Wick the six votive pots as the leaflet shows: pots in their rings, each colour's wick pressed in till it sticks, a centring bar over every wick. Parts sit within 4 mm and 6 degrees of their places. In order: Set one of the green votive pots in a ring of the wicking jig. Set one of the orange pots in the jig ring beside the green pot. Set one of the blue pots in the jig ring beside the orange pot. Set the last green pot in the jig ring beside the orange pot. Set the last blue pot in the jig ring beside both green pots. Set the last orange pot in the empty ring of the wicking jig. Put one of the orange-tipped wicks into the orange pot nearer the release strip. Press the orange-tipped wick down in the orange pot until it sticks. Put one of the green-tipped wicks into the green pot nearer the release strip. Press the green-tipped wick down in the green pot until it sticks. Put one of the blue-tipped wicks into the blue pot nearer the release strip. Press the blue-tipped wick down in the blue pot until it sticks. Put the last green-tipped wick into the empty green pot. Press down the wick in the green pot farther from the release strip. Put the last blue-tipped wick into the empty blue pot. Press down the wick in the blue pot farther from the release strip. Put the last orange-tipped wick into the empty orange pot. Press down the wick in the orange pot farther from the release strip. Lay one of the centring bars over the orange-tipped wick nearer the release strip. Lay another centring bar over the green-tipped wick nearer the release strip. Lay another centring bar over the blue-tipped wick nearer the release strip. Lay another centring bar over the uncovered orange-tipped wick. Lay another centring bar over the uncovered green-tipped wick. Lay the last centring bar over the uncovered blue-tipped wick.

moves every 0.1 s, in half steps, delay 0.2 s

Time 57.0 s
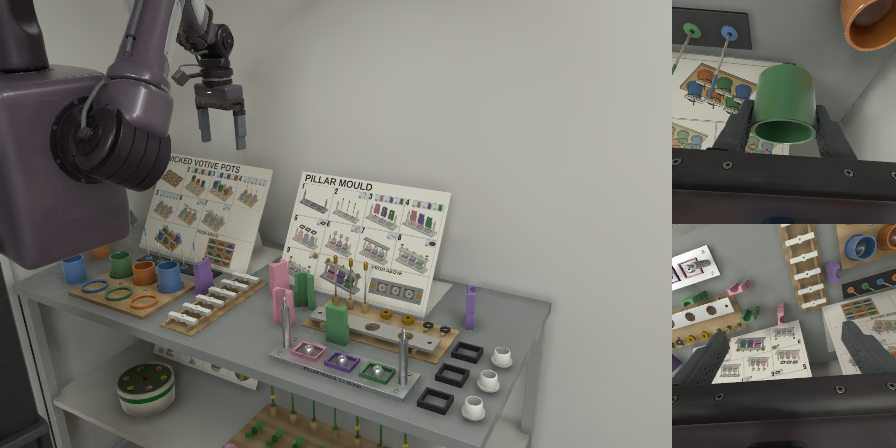C521 R436583578500600500426500567110e439493495 L345658662529585545416500555055e290555579

L524498392498532500500
L524498392500532500500
L522498393500534500500e476492468
L522498393500534498500e480494469
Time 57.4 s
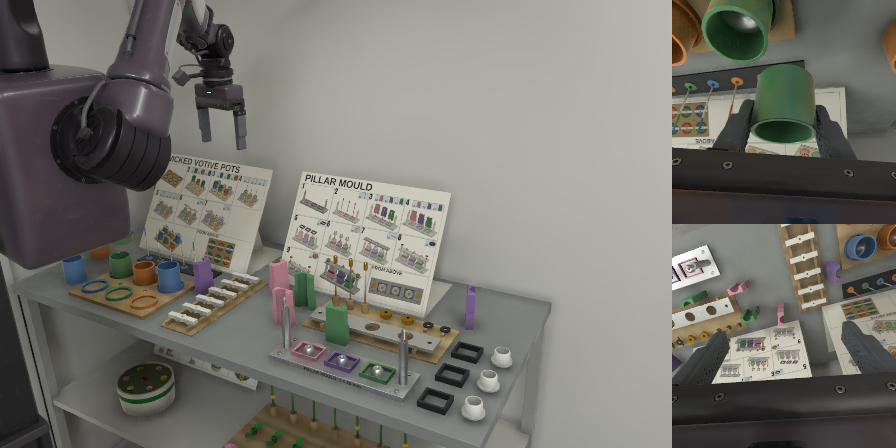C521 R437583578500600500426500567110e439493495 L350658641538585537431499572055e282552570

L524498392500534498500e485492474
L520500393500532500500
L519508399500530500500
L519518411498528500500
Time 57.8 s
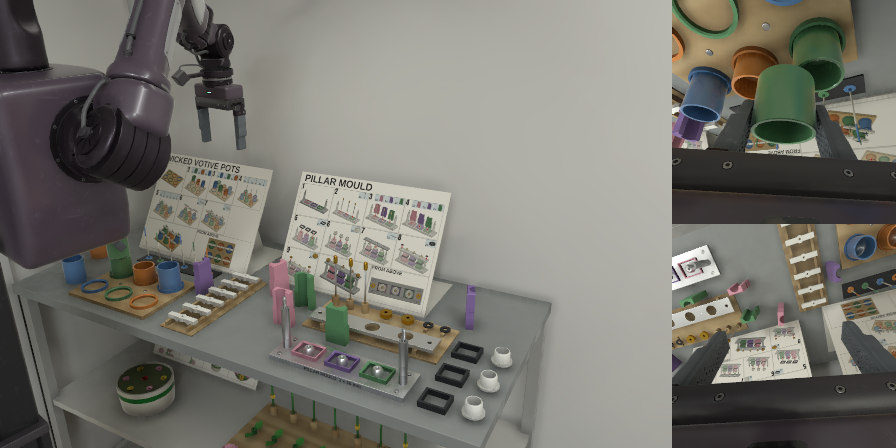C521 R437583578500600500426500567110e439493496 L355658615547585525454500589055e277550562

L513534435498520500500
L508546462500512500500
L503544481
L501532492
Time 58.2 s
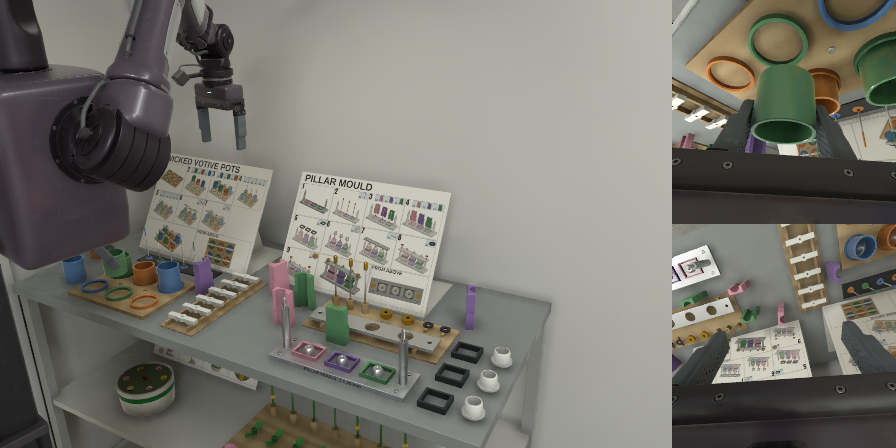C521 R437583578500600500426500567110e439493496 L360663597551585515472500596055e278549563

L497516496
hold
hold
L501496496
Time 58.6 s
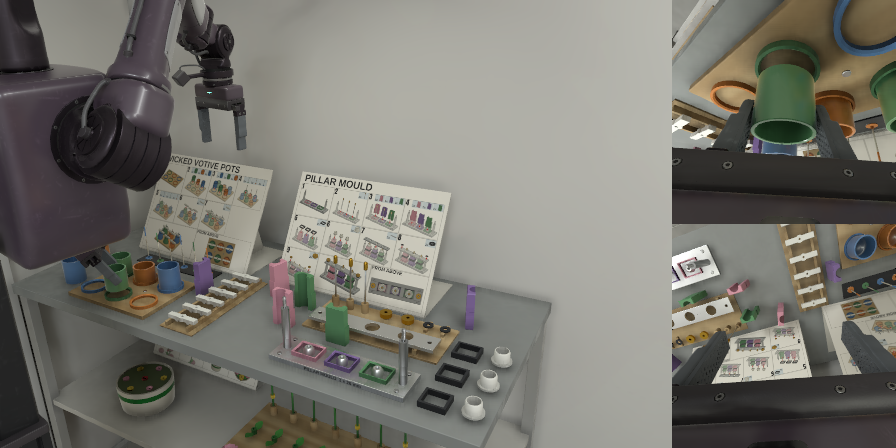C521 R437583578500600500426500567110e439493496 L360671595551585513475500597055e281551568

hold
L500502498
L498506498
L497514496
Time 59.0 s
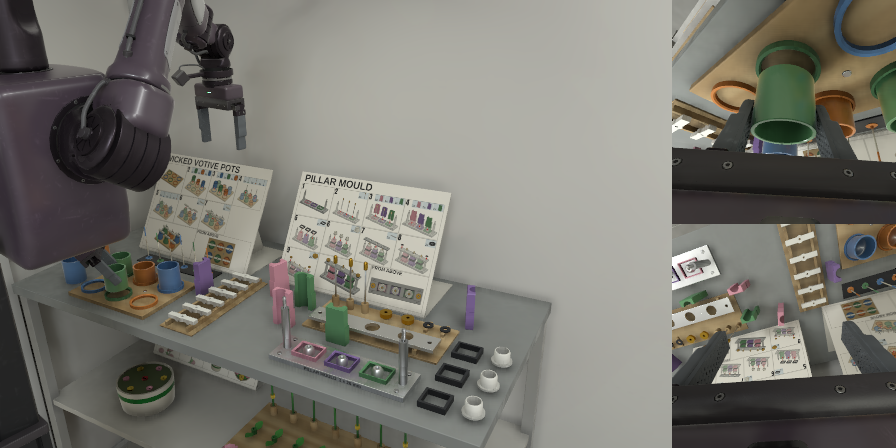C521 R437583578500600500426500567110e439493496 L360670594551585513474500597055e281551568

L499520496
L499518496
L500512498
hold
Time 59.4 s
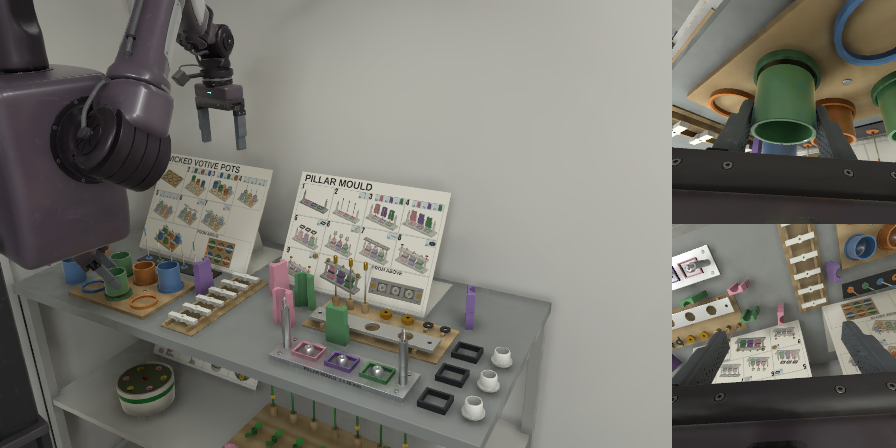C521 R437583578500600500426500567110e439493496 L360673595551585513475500597055e283552571

L499500496
L499498496
hold
hold
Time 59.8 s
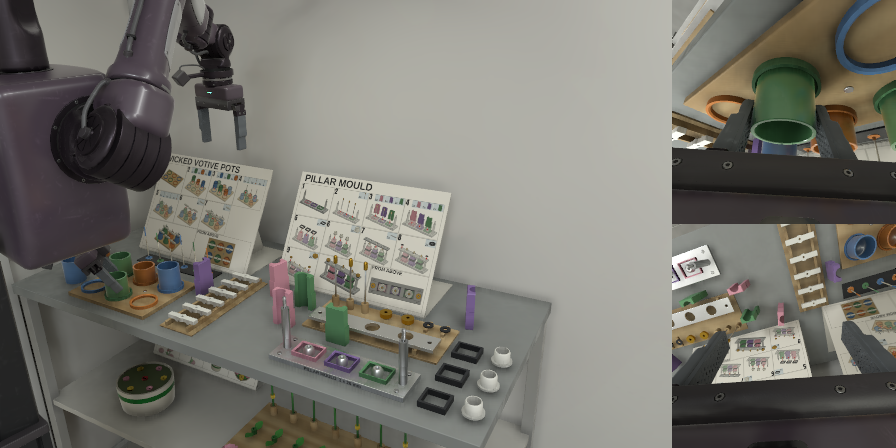C521 R437583578500600500426500567110e439493496 L360676595551585514475500597055e284553572

hold
L499498496500500500524
hold
hold
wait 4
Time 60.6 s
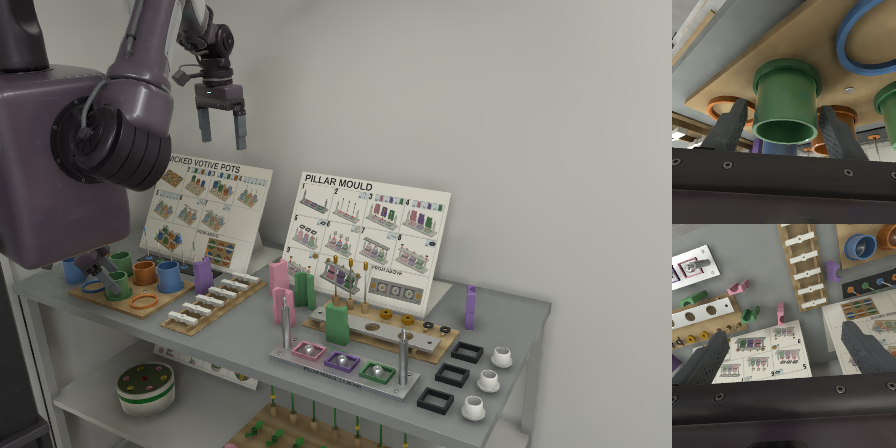C521 R437583578500600500426500567110e439493495 L359676594551585513475500597076e284553572

hold
L502486498
L502466498
L492446501500498502500
L482430511500494502500
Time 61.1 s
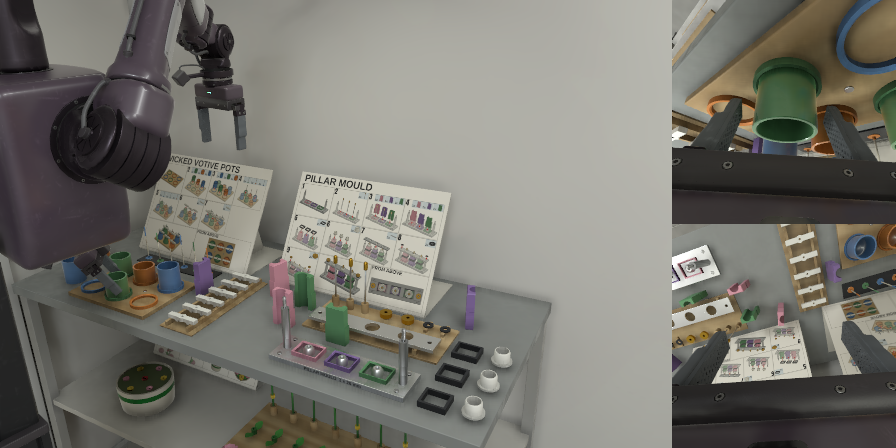C521 R437583578500600500426500567110e439493496 L360675595551585514474500597079e283553572

L460444527499486504500
L435478548495476509500
L419500563496468511500
L414506568496466511500
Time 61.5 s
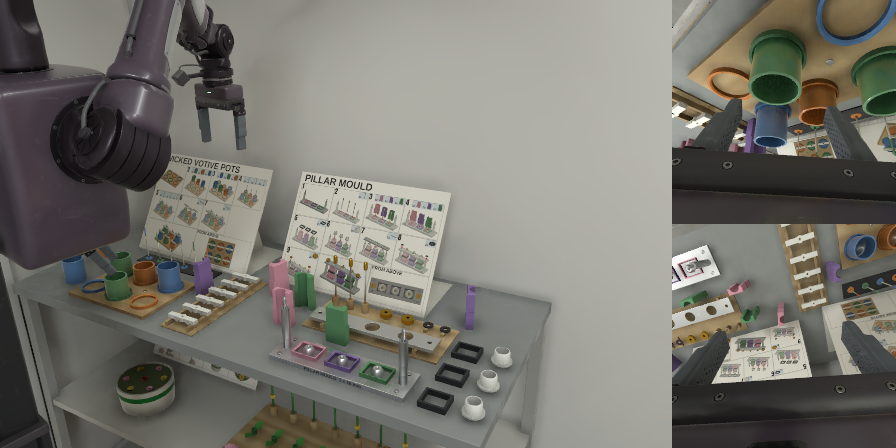C521 R437583578500600500426500567110e439493496 L357663597550585515471500596079e277547561

L414508564494468511500
L419506559493470509500
L427504549495472509500e500510502
L438502543497476509500
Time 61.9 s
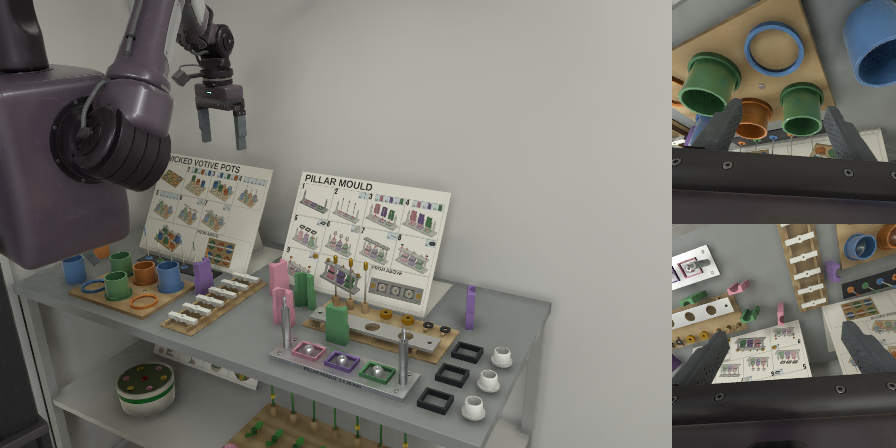C521 R437583578500600500426500567110e439493496 L336664612537590523447500585079e276545558

L451502535497482507500
L466502524497486505500
L478500514498492502500
hold
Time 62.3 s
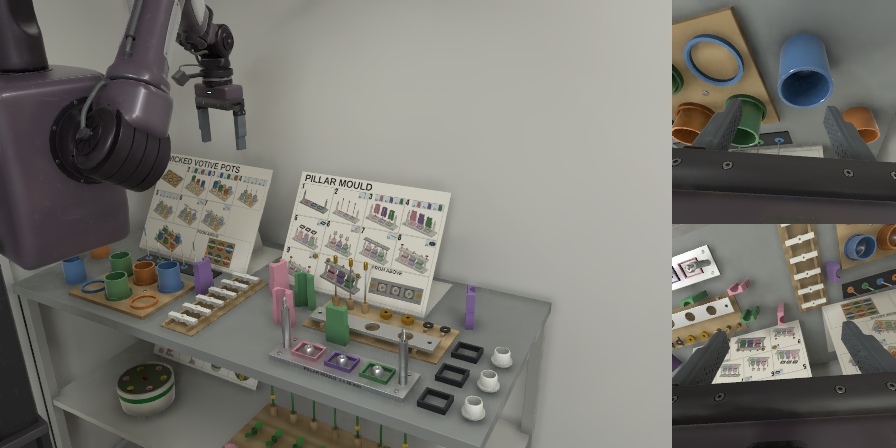C521 R436583578500600500426500567110e439493495 L322665622527593525433500574079e276546559

hold
hold
hold
L500516498
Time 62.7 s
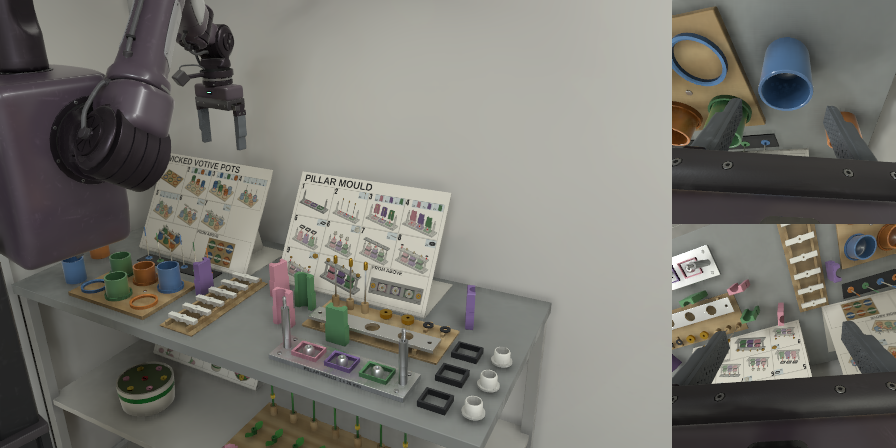C521 R437583578500600500426500567110e439493495 L320665624526593525430500571079e276546559

L500536498
L502546498
L500544498
L500534498
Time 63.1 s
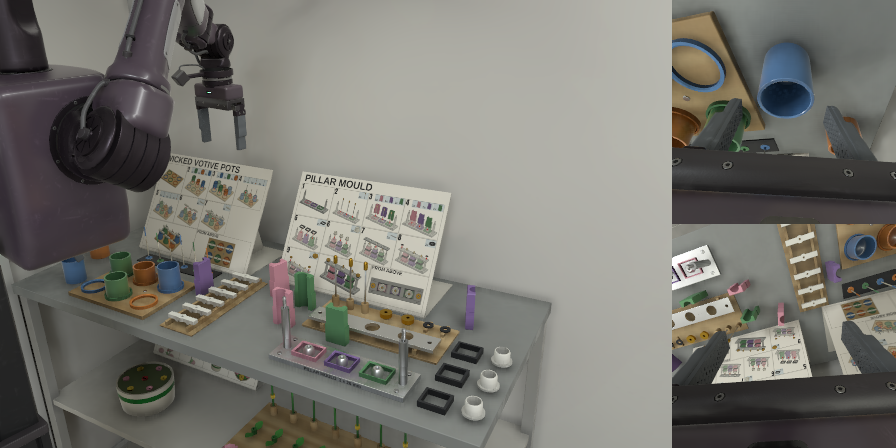C521 R437583578500600500426500567110e439493495 L319669624526593525430500571079e277547562

L499524496
L499510496
L501500496
hold
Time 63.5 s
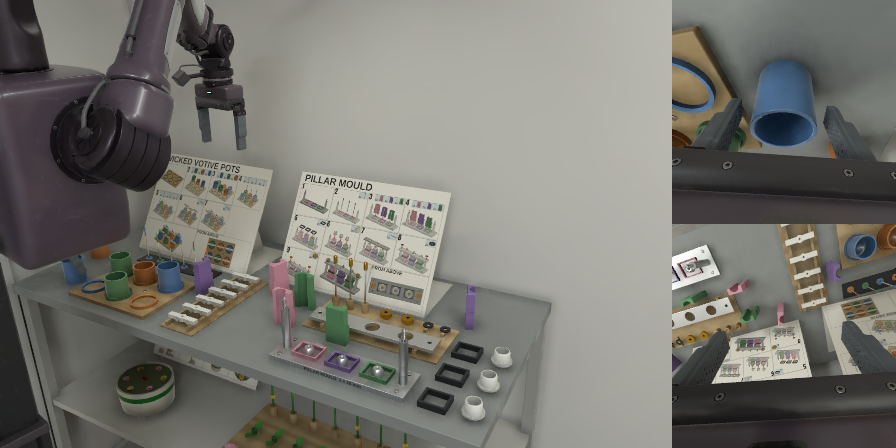C521 R437583578500600500426500567110e439493495 L319677625526593525430500571079e281550568

L500498498
L500498498500498500467
hold
L500498498500500500500
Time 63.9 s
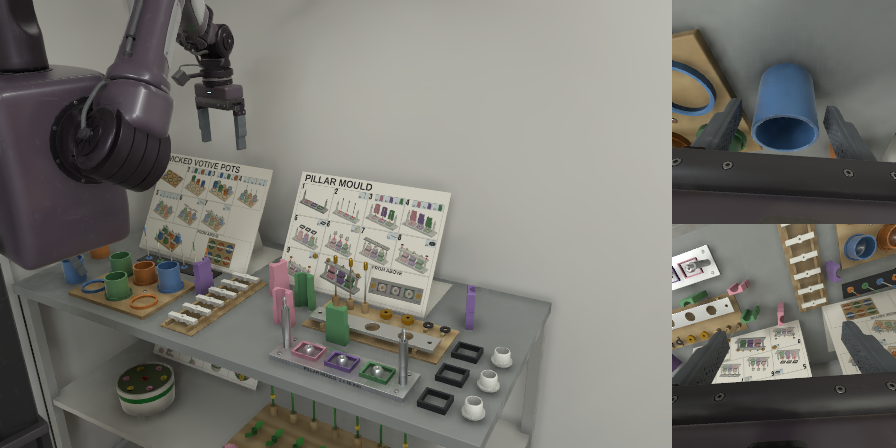C521 R437583578500600500426500567110e439493495 L319678624526593525430500571079e281550568

hold
hold
hold
L501494496
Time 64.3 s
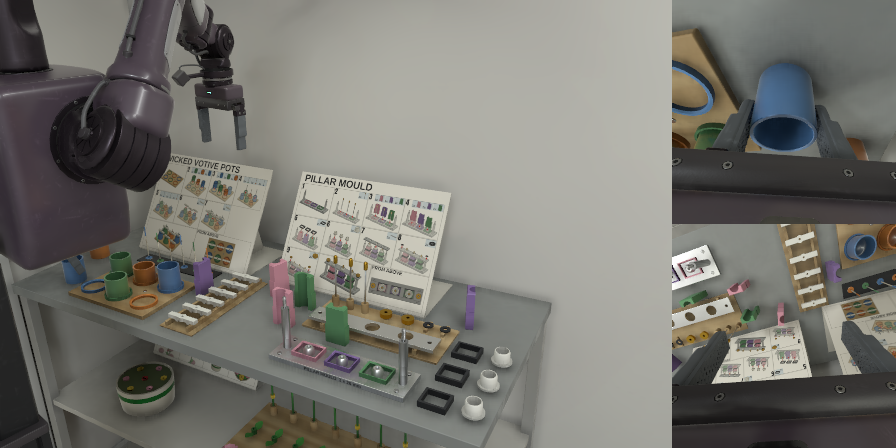C521 R437583578500600500426500567110e439493495 L319678625525593525430500571055e281550568

L501476496
L505456493500502500500
L521444478500508500500
L538444461500514500500
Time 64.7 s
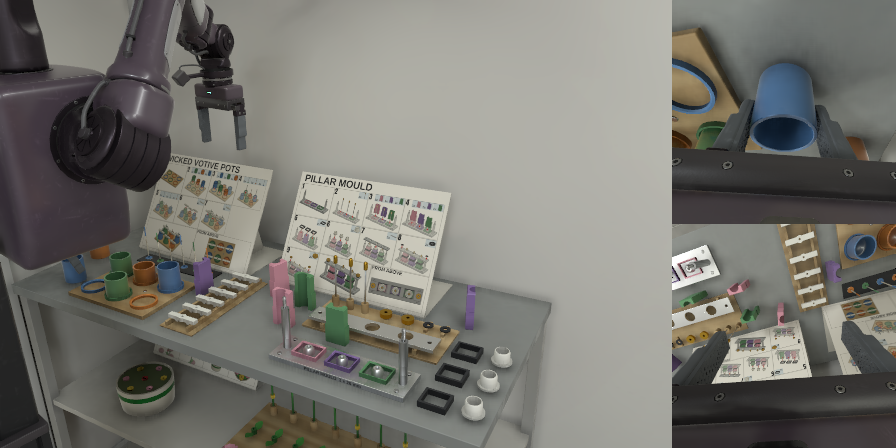C521 R437583578500600500426500567110e439493495 L319676624525593525430500571055e280550567

L554470446500520500500e491492483
L563498440500524500500e500506502
L558510447500522500500
L547510455500518498500
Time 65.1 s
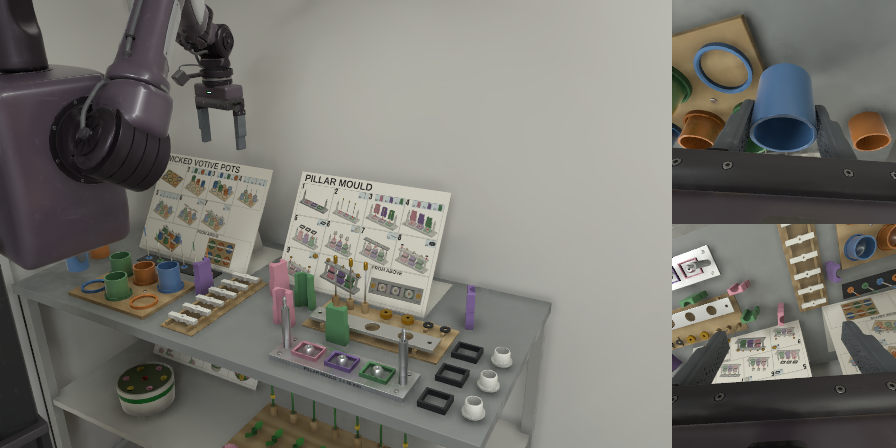C521 R436583578500600500426500567110e439493495 L325666619527593523435500576055e276546560

L534508464500514498500
L524504474500510500500
L513500483
hold
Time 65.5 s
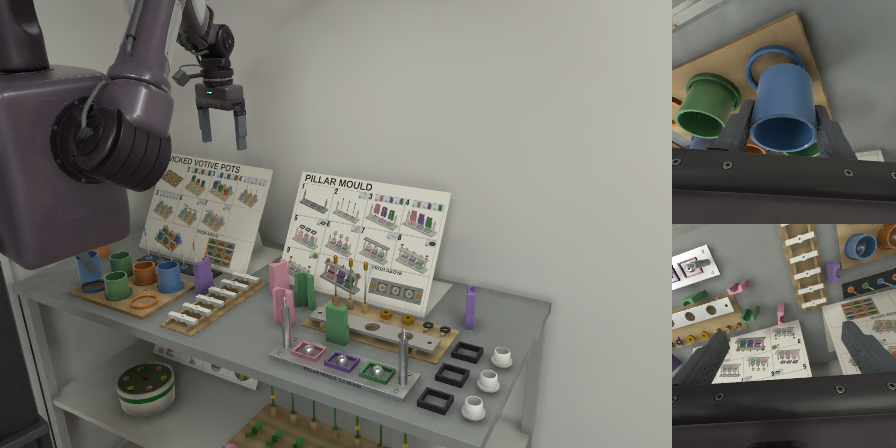C521 R437583578500600500426500567110e439493496 L338669608531593518449500586055e278547562

hold
hold
L498502498
L498506498
L500514498
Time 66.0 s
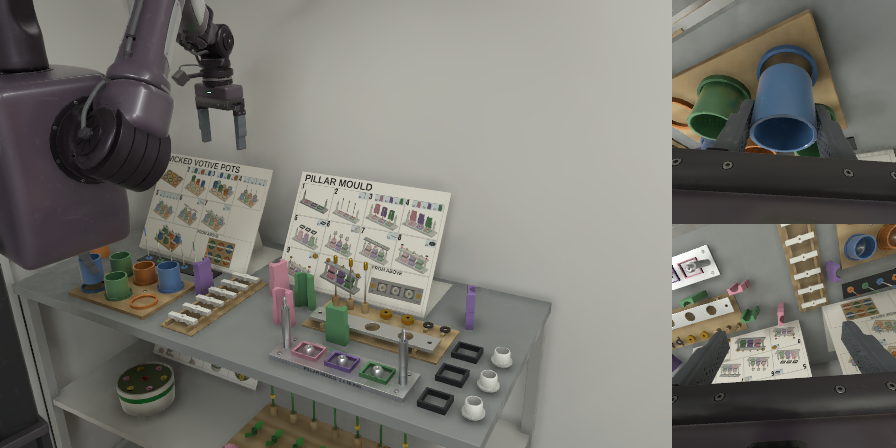C521 R437583578500600500426500567110e439493495 L340669606531593518450500587055e278547563

L500520498
L499518496
L500512498
hold
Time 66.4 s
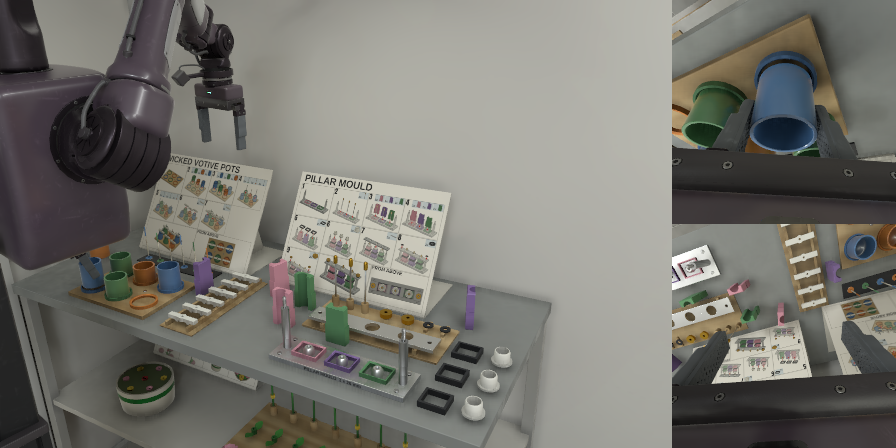C521 R437583578500600500426500567110e439493495 L339673606531593517450500587055e279549566

hold
hold
L501498496502500500524
hold
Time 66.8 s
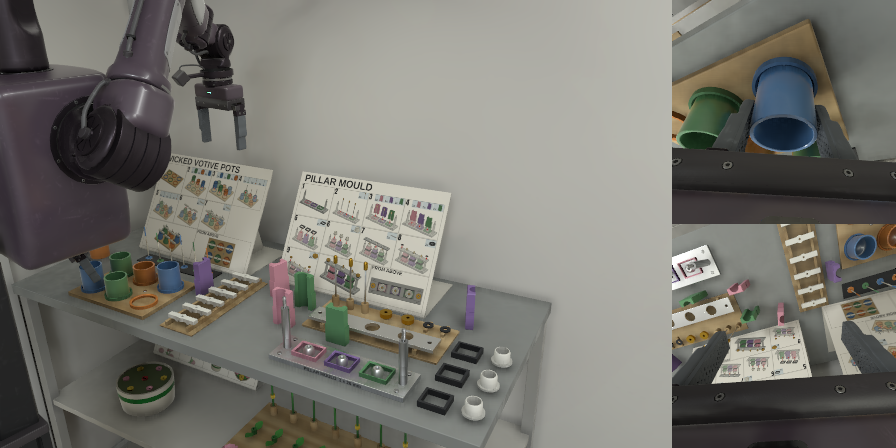C521 R437583578500600500426500567110e439493495 L339675606531593518450500587055e280549567

L500498498500500500500
hold
hold
hold
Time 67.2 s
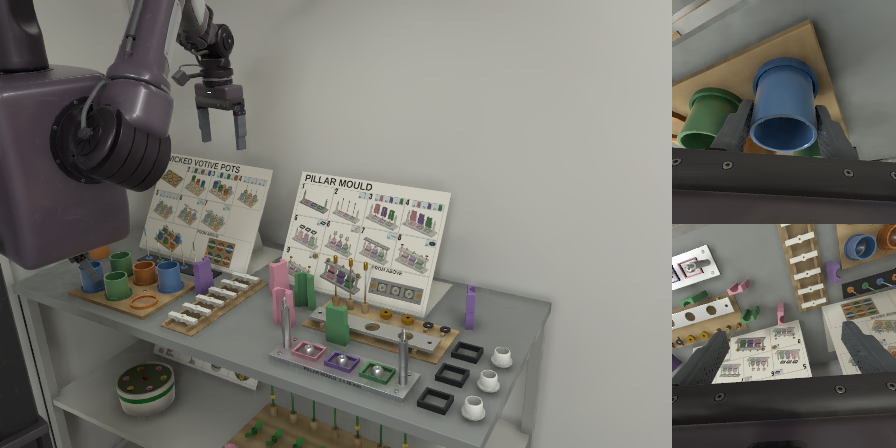C521 R437583578500600500426500567110e439493495 L339675606531593518450500587065e280549567

L499486496
L499466496
L500444498
L500422502500498500500e475482451
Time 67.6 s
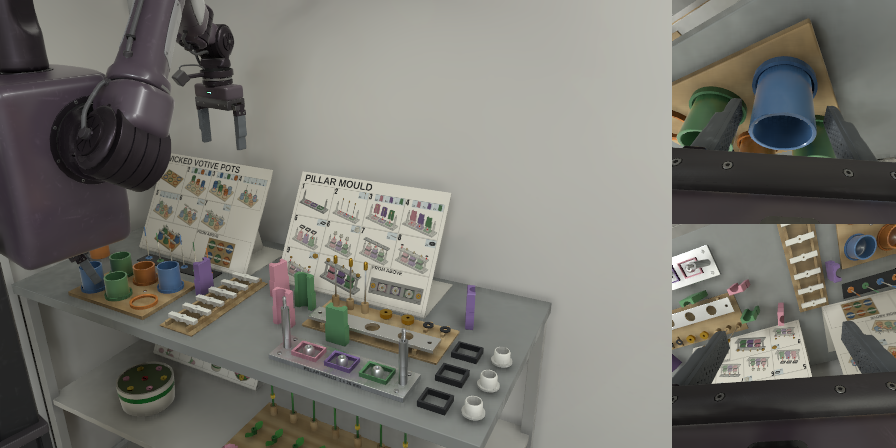C521 R437583578500600500426500567110e439493495 L339674606531593518450500587079e280549566

L494424521500490500500
L483448552500480500500
L477480577500470500500
L475506590500466500500
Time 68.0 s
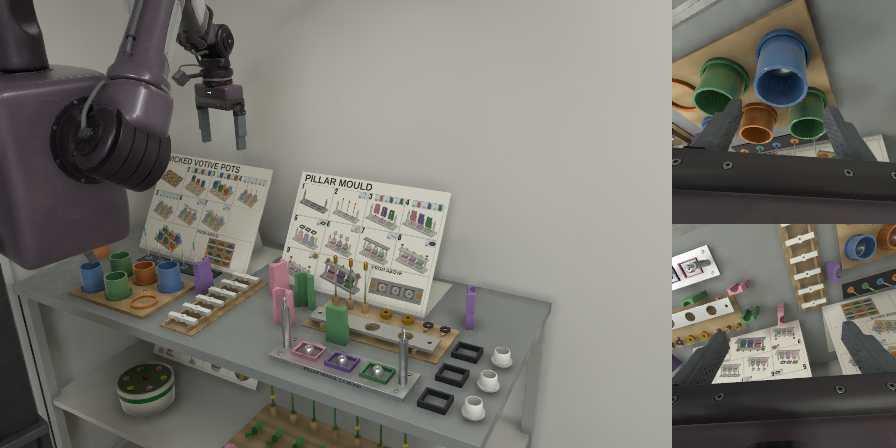C521 R437583578500600500426500567110e439493495 L339659609531593519447500585079e275545557

L473522592500466500500
L473524590500464500500
L472522586500464500500
L472522584502464502500
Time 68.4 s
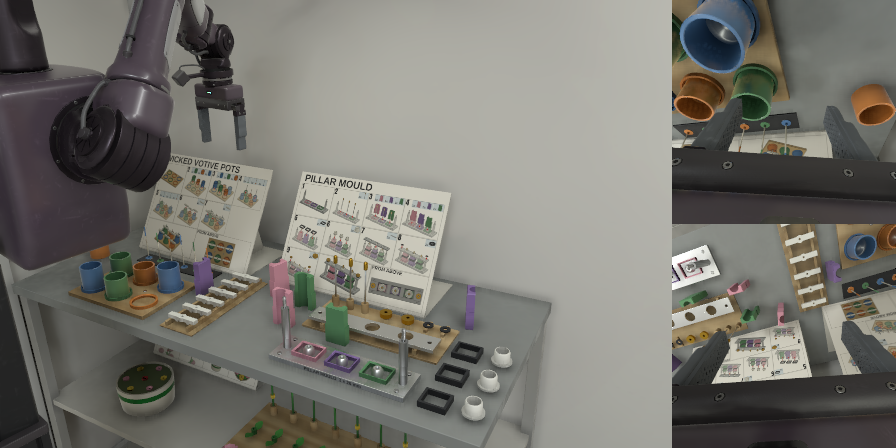C521 R437583578500600500426500567110e439493496 L333659628525593525429500570079e278548563

L472522584502466502500
L474522582500468500500
L476520573500470500500
L480516560502474502500
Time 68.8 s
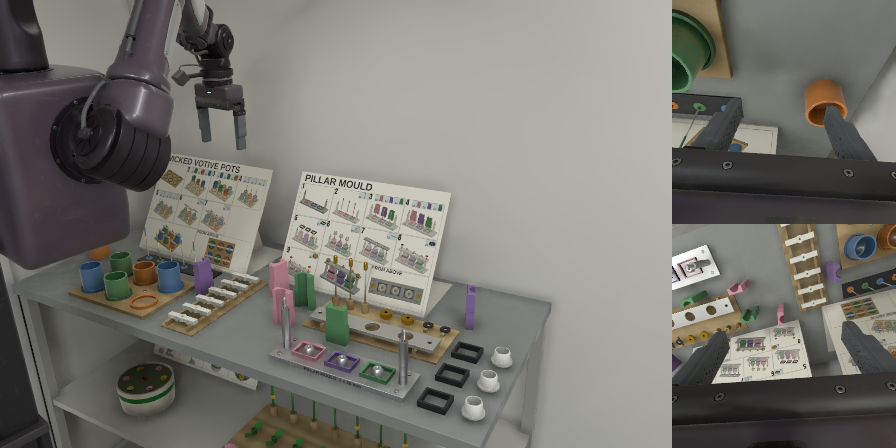C521 R437583578500600500426500567110e439493495 L326665647517593531412500548079e285553574

L484512545502480502500
L487506533502486500500
L493502517500492500500
L497498505
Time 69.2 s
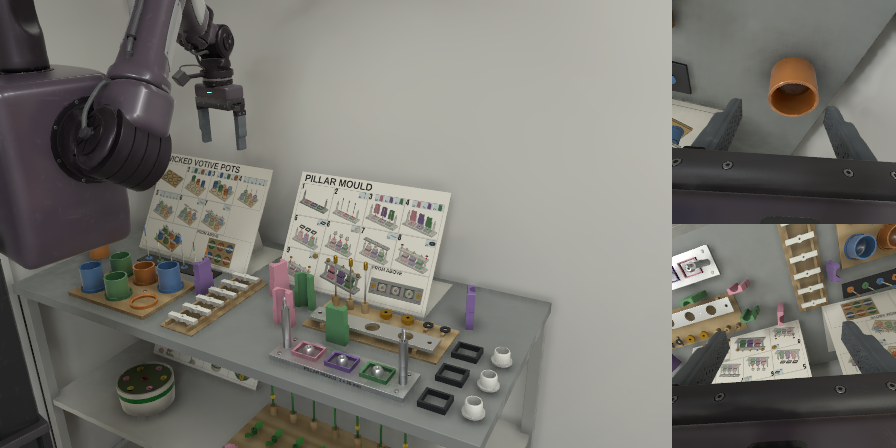C521 R437583578500600500426500567110e439493495 L322670662511593534405500530079e293557582

hold
hold
hold
L502514498
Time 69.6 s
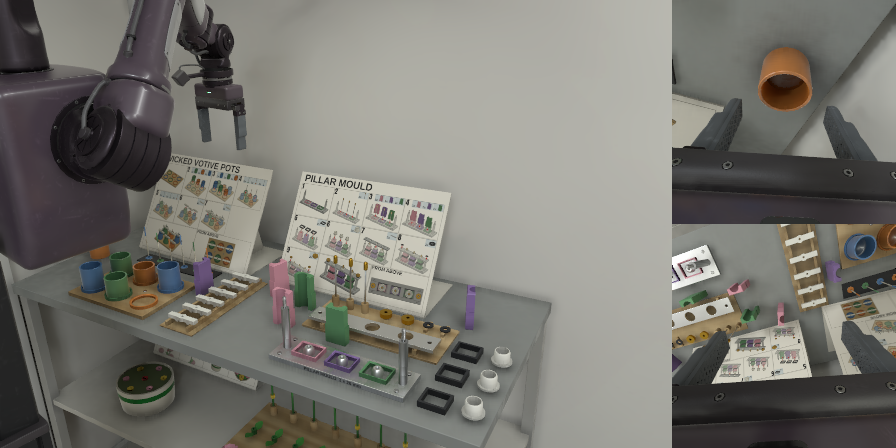C521 R437583578500600500426500567110e439493495 L321670665509593534404500527079e295558583

L500530500
L500540498
L502538498e530516519
L501530496
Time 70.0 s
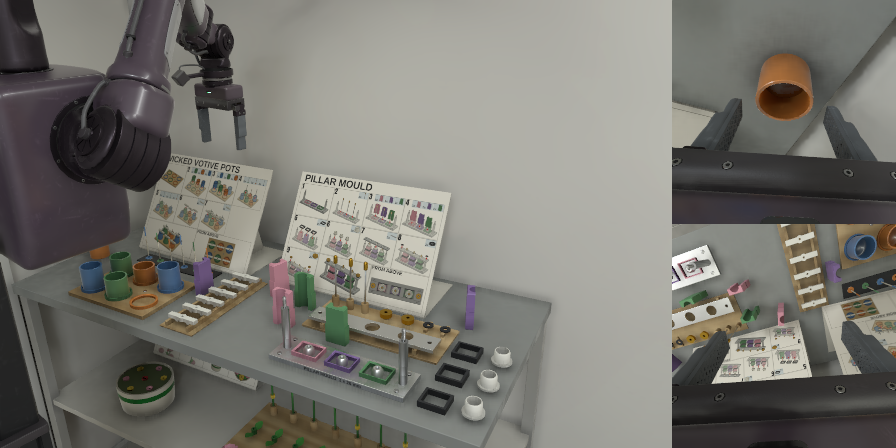C521 R437583578500600500426500567110e439493495 L320675665509593534404500527079e297560585

L502516498
L499508494
L499500496
hold
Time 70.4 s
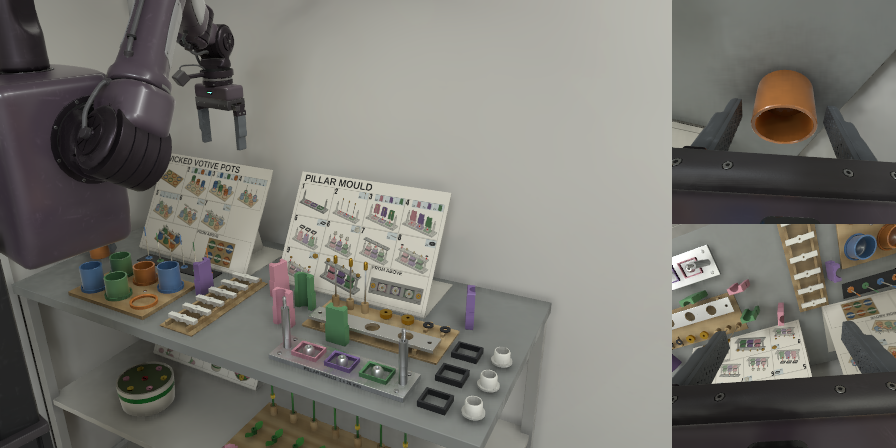C521 R437583578500600500426500567110e439493495 L321681665509593534404500527079e301562587

hold
L499498496502500500467
hold
hold
hold
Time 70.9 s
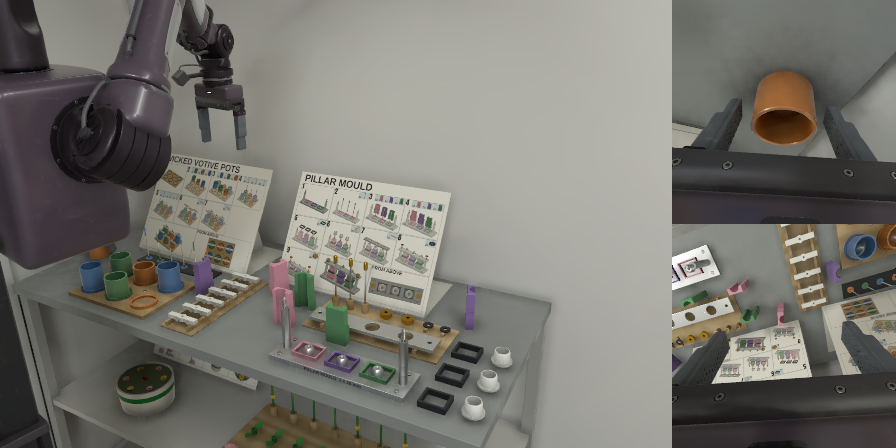C521 R437583578500600500426500567110e439493495 L321681665510593535404500527079e301563587

hold
hold
hold
L502496498
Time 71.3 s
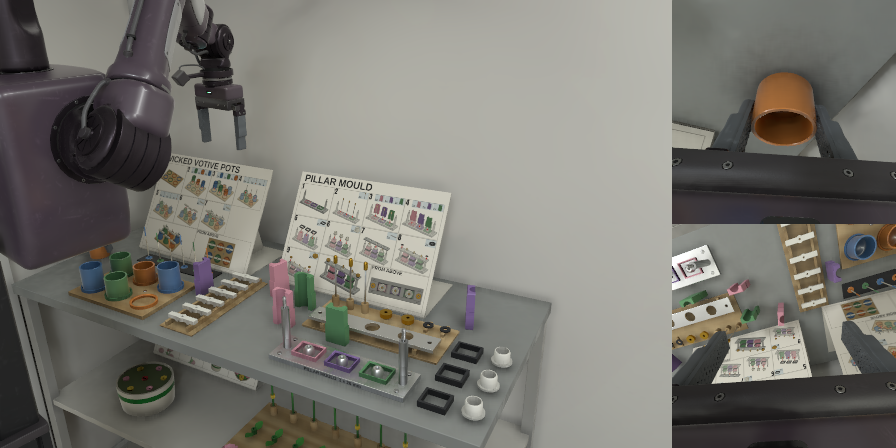C521 R437583578500600500426500567110e439493495 L320681665510593535404500527055e300563587

L502492498
L502474498500500500500
L501454494
L507430485500504500500
L517418471500512500500
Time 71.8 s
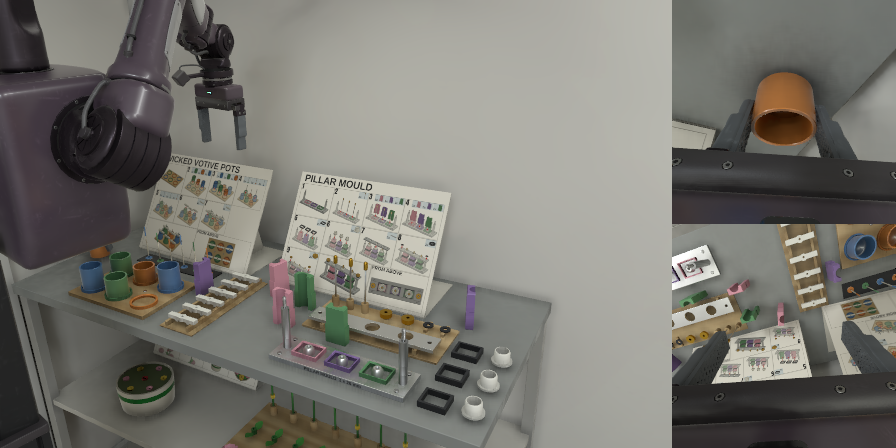C521 R437583578500600500426500567110e439493495 L321679665510593535404500527055e299562587

L532428450500522500500
L547448433500530500500
L554470424500534500500
L557488421500536500500
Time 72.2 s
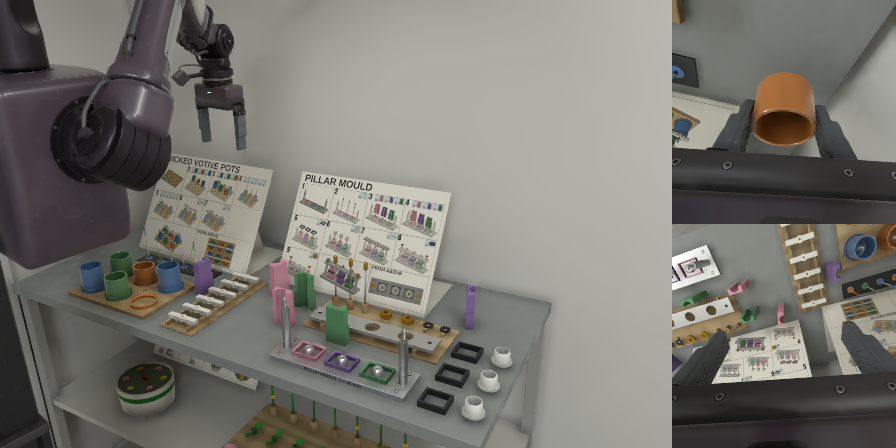C521 R436583578500600500426500567110e439493495 L325664659513593534406500535055e290555579

L557498419500536500500
L555498421500536500500
L555498419498536500500
L555496417498536498500
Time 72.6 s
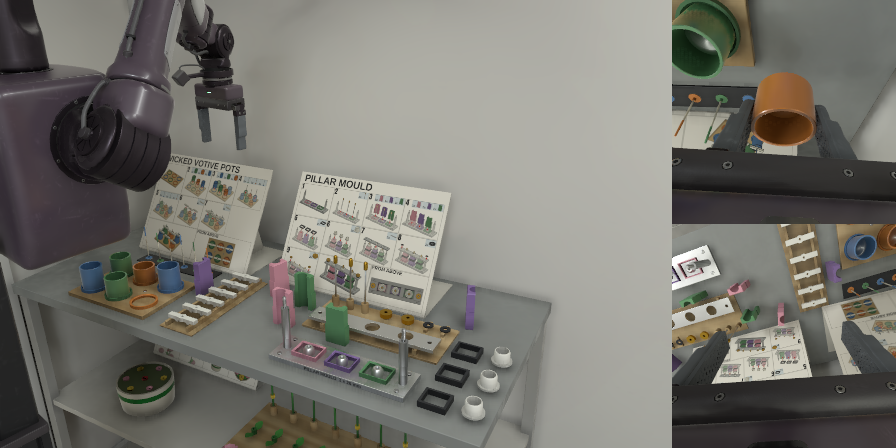C521 R437583578500600500426500567110e439493495 L337661642521593530419499559055e284552573

L555498417500536498500
L555498419500536500500e496506501
L553498418500536500500
L553496420500536500500
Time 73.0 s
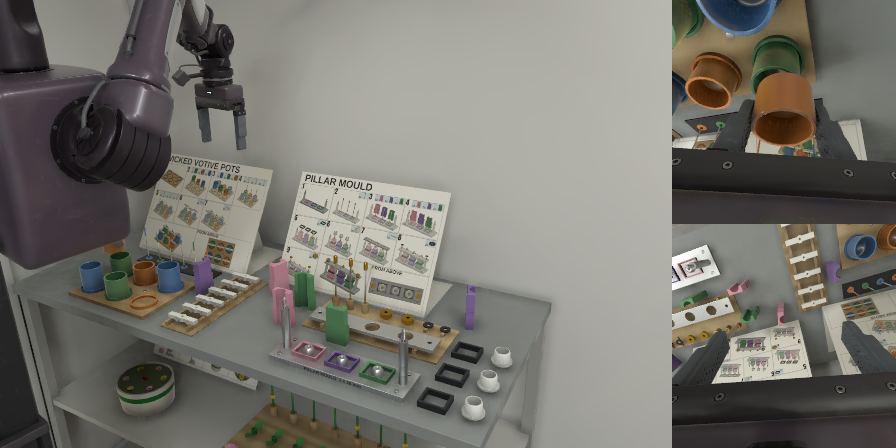C521 R437583578500600500426500567110e439493495 L349661625528593522438500579055e283551571

L553498418500536500500
L555498417500536500500
L555498417500536500500
L553500418500534500500
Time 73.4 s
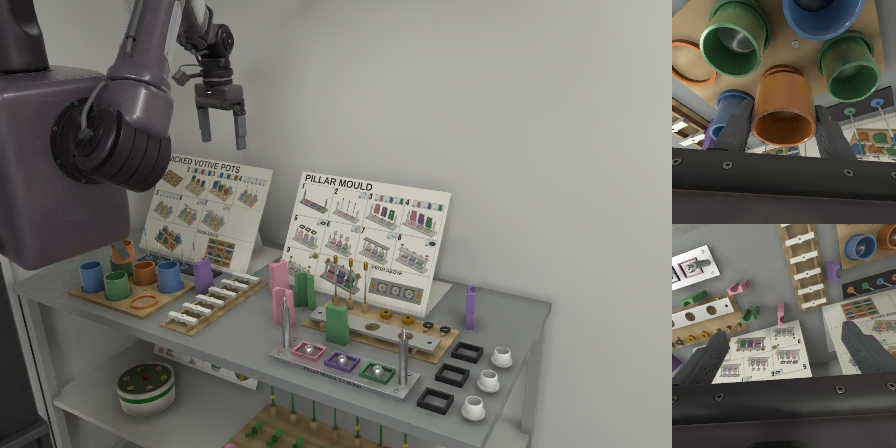C521 R437583578500600500426500567110e439493495 L362661608533593514462500593055e283552571

L550508422500534500500
L547518429500532498500
L534534448500522498500
L519544466500512500500
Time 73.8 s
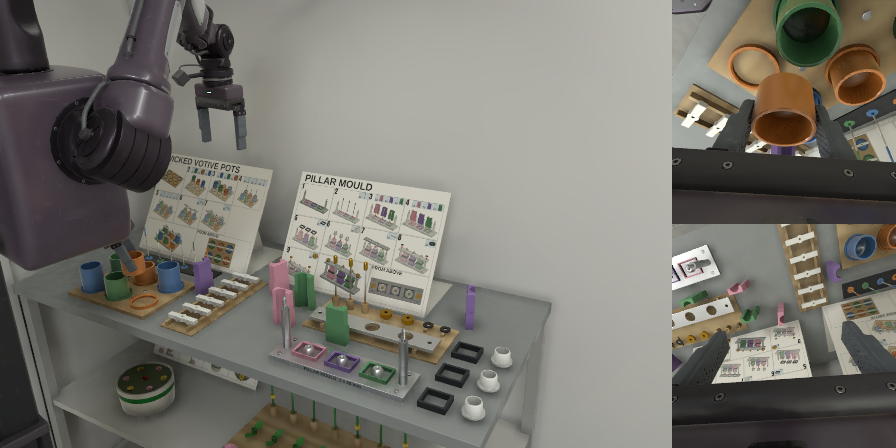C521 R437583578500600500426500567110e439493495 L372661592535593506485500599055e287554576

L507542485500506500500
L503530493e523510518
L499516496500500500500
hold
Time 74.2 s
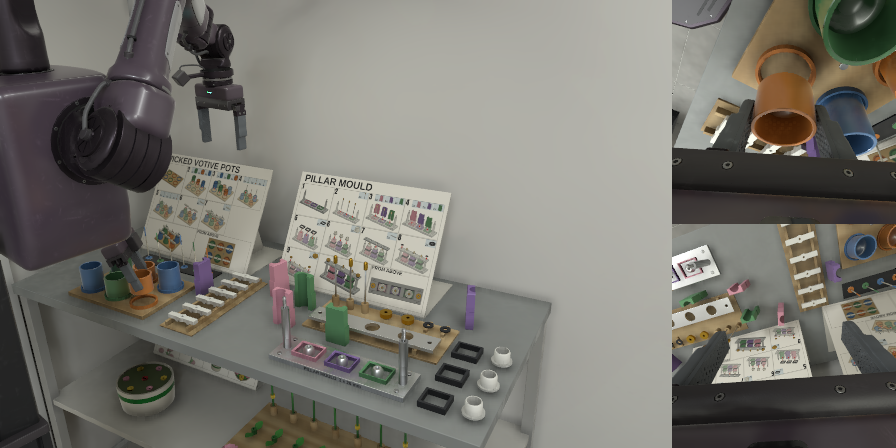C521 R437583578500600500426500567110e439493495 L379670583536593500500500600055e294559582

hold
hold
L500500498
L498506498
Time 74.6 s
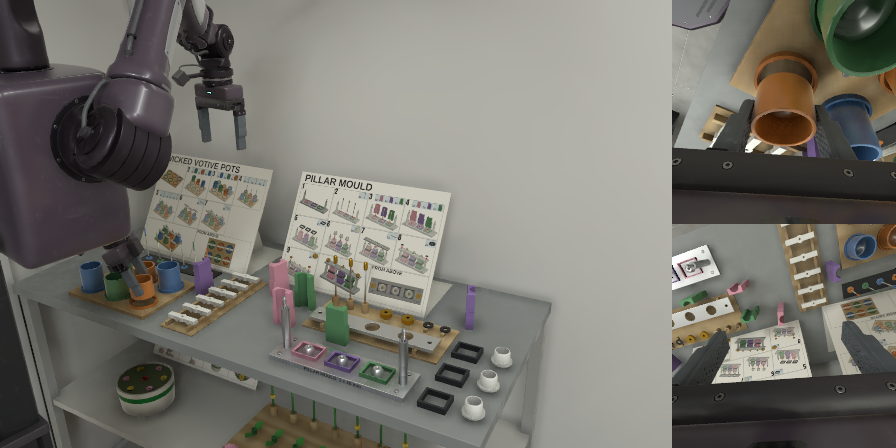C521 R437583578500600500426500567110e439493496 L379673583536593500500500600055e295559584

L497514496
L499520496
L502518498
L500514498
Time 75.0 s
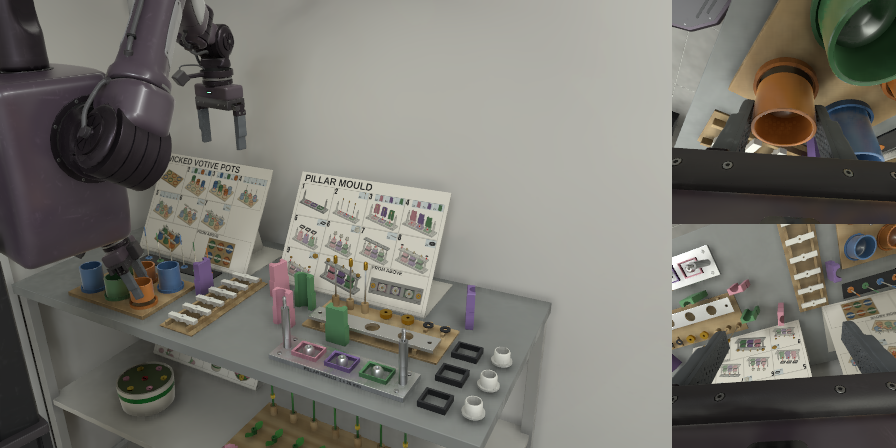C521 R437583578500600500426500567110e439493496 L378675583536593500500500600055e296560584

hold
hold
hold
L502498498500500500523
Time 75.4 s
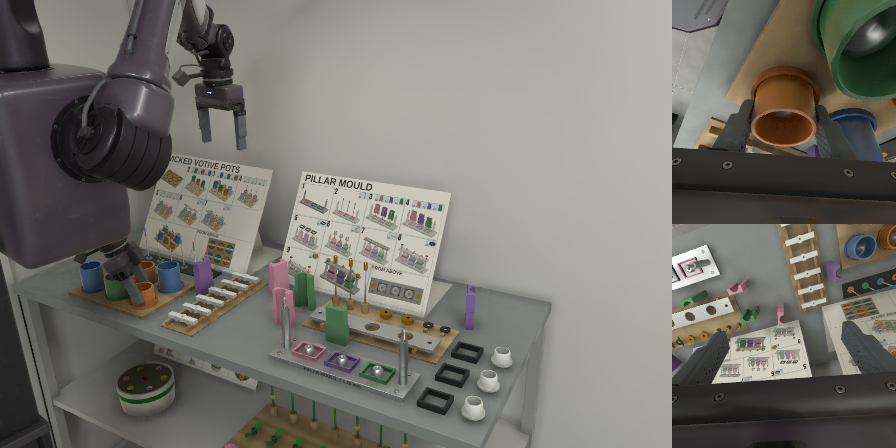C521 R437583578500600500426500567110e439493496 L378678583536593500500500600055e298561585

hold
hold
hold
hold
hold
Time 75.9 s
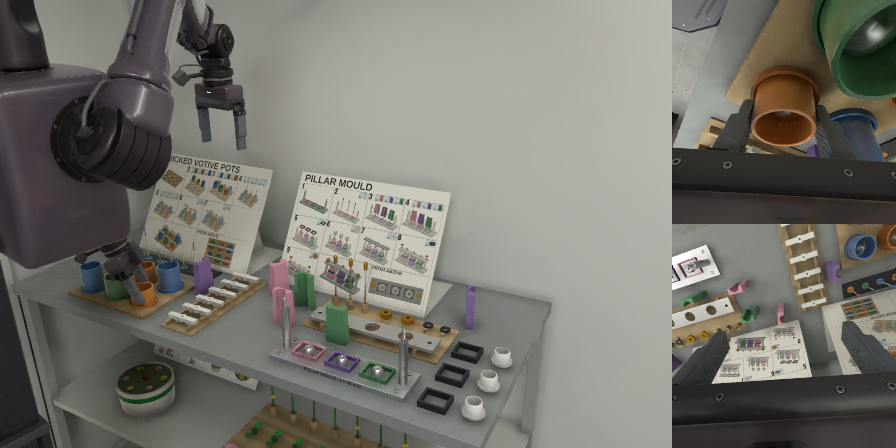C521 R437583578500600500426500567110e439493496 L379678583536593500500500600059e298561585

hold
hold
L499492496
L499478496
L500466498
